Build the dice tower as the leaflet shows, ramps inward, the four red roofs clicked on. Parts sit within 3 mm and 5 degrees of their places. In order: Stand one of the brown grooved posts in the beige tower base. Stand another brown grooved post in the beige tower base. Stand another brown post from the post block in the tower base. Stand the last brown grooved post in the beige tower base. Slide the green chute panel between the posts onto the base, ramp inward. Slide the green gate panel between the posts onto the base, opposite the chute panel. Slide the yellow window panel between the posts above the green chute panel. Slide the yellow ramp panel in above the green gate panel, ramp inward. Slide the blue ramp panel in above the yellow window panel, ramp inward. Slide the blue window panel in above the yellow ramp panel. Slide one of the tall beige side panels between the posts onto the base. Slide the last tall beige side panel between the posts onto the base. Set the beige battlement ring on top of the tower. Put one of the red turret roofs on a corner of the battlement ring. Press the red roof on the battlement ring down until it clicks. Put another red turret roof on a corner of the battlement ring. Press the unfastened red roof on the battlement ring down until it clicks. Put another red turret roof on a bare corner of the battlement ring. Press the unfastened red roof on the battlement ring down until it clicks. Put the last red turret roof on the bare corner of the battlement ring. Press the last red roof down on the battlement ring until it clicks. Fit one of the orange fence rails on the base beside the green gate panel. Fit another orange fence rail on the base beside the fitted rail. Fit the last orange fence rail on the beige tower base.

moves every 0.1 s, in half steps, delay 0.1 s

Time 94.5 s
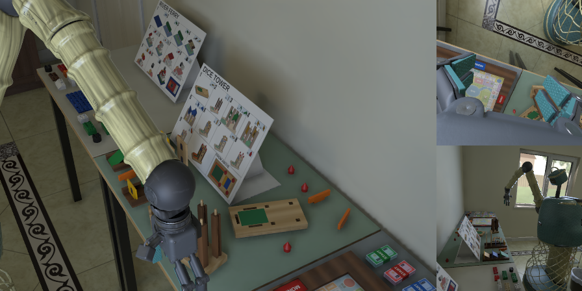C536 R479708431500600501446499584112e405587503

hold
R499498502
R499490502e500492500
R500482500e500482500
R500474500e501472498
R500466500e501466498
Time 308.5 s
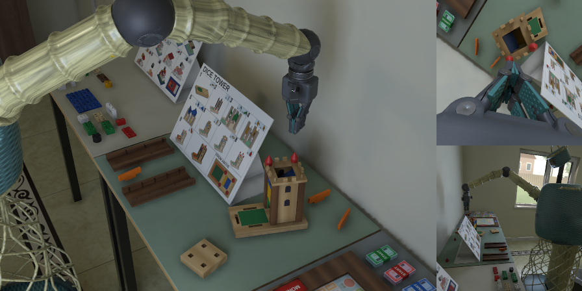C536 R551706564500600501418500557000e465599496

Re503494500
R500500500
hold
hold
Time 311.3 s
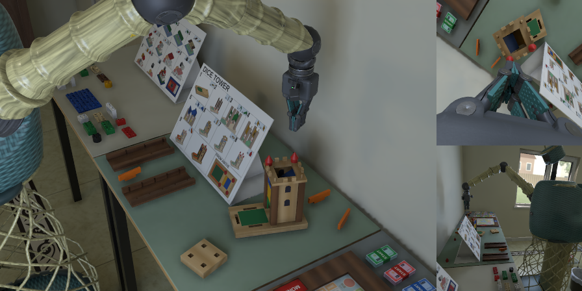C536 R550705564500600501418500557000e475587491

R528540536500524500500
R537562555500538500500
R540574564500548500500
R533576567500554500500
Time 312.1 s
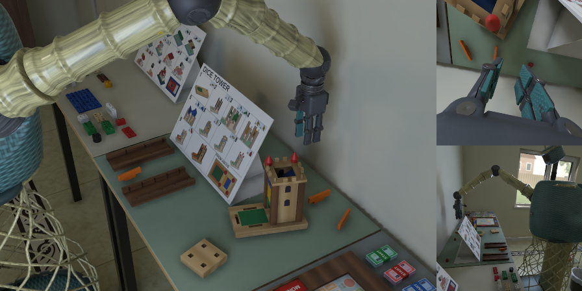C536 R562730584499600500464500593034e487602523

R509580559501556498500
R503582557501556498500
R498588553501556498500
R490594547501552498500
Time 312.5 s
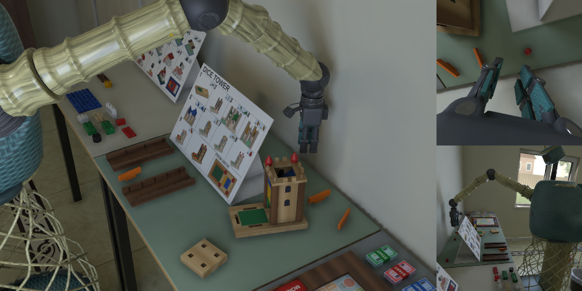C536 R565748597499600500507500600034e490614542

R483594540500546500500e503560560
R484574525501532498500e503546540
R487552511501518498500e502530521
R490524503500508500500e500514510
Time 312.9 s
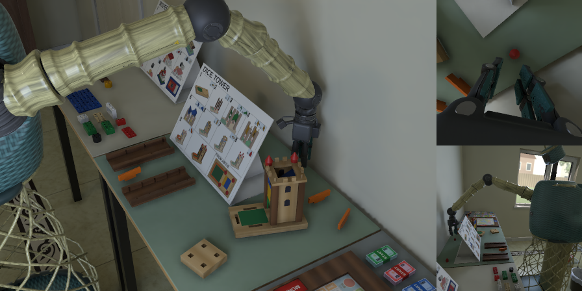C536 R562768606499600501539500592034e491627555

Re499502502
hold
hold
R500500500
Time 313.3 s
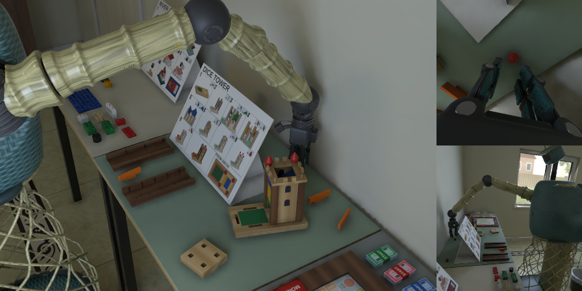C536 R561771606499600501542500591034e491629556

hold
hold
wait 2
R500518500501502498500
R500534503
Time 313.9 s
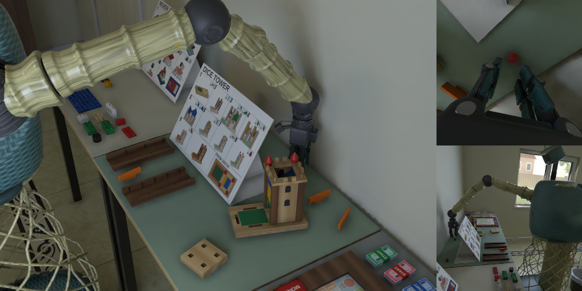C536 R561771606499600501542500591034e492629556

R499538502
R499528502
R500514500
hold
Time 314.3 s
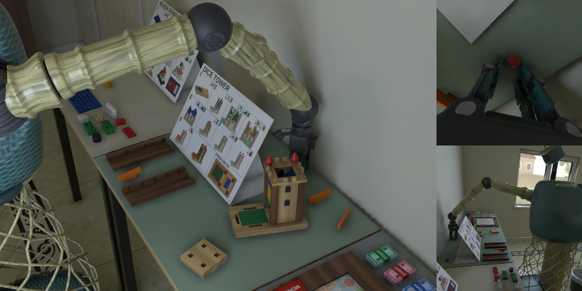C536 R561778606499600501543499590034e492634558

R499498502
hold
hold
hold
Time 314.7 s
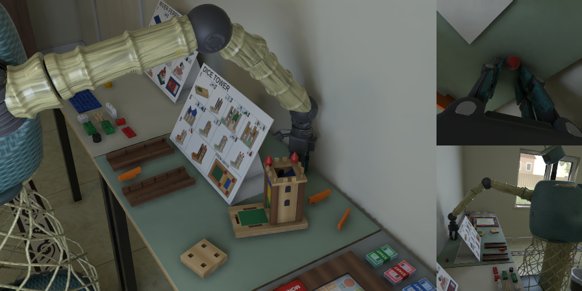C536 R561779606500600501543499590034e492635558

R500498500
hold
hold
R499498502500500500466
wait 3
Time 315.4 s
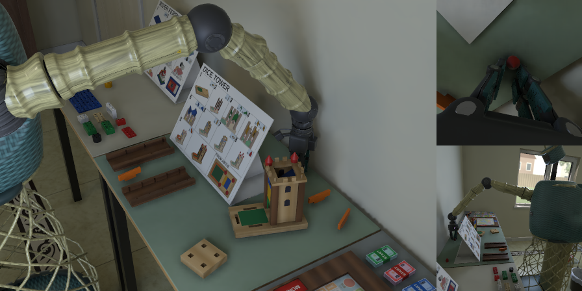C536 R561778606500600501543499590021e492635558

R500494500
R500466500
R500436500
R501422498e489444484
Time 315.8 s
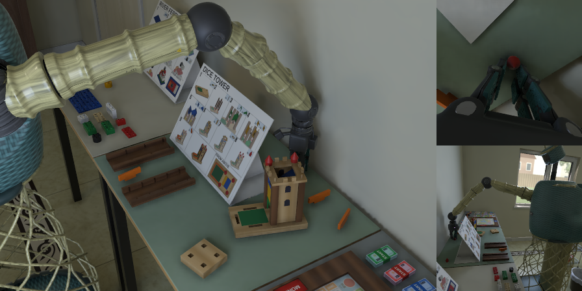C536 R561776606500600501543499590021e492632557

R508422493499502502500e491450481
R528430476499514502500e496462475
R546434454500526500500e500470470
R545430432500540500500e497462460
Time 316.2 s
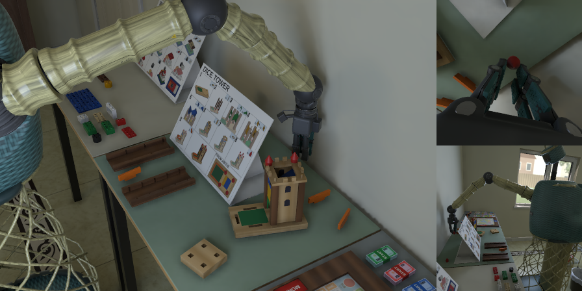C536 R563761605500600501545499589021e490621553

R536418417500550500500
R516416407500556500500
R501420404500560500500
R488428404497562500500
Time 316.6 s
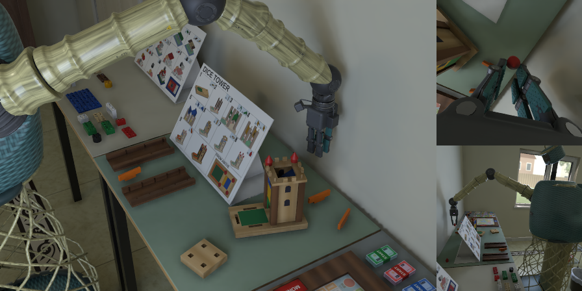C536 R572745589500600502571499570021e488609544

R478432405499562502500
R469436407499560502500e462424464
R460440409499560502500e458426469
R450446409499562502500e454428478
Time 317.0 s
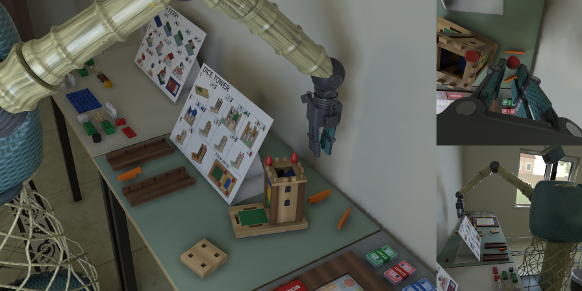C536 R568727565500600502597499525021e480592535

R441452412499562502500e449428482
R426460415497560500500e444428488
R411470422497558500500
R398492442499554502500
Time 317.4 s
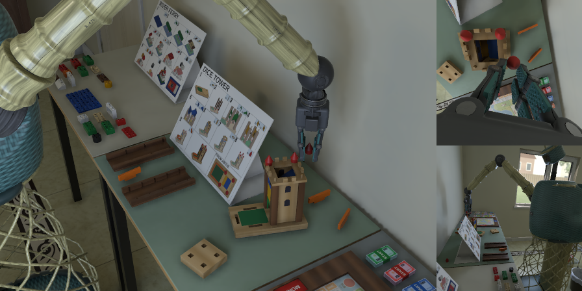C536 R555717546501600501598500478021e469576530

R397516468499548502500
R420536491499534502500
R451546506499520502500
R475554507499510502500
